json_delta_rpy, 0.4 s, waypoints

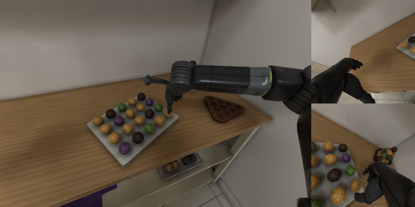R 551 -202 80, 0 0 -100, 95 -30 0, 40, tips 15 9 125, 15 85 125, 6 44 74, -10 40 66, -21 39 60. L 318 282 242, 0 0 -100, -88 -48 0, 96, tips 15 12 123, 21 -106 124, 4 -106 125, -13 -107 122, -28 -104 102. Base. Head -15 33. Camera 138 -22 452, 74 -21 -63, -25 -97 3

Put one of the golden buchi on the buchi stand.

{"right": {"position": {"x": 0.3, "y": 0.8, "z": -30.4}, "grip": 0.33, "thumb": {"thumb_x": 0.0, "thumb_y": 6.0, "thumb_z": 0.0}, "index": {"index_x": 0.0, "index_y": -5.0, "index_z": 0.0}, "middle": {"middle_x": 0.0, "middle_y": 0.0, "middle_z": -0.1}, "ring": {"ring_x": -0.1, "ring_y": -0.6, "ring_z": -0.1}, "little": {"little_x": 0.3, "little_y": 0.3, "little_z": -0.1}}, "left": {"position": {"x": -0.5, "y": 0.2, "z": 0.0}}, "base": {"forward": 0.0, "left": -0.1, "turn_left": 0.0}, "head": {"pan": -0.1, "tilt": 0.0}}
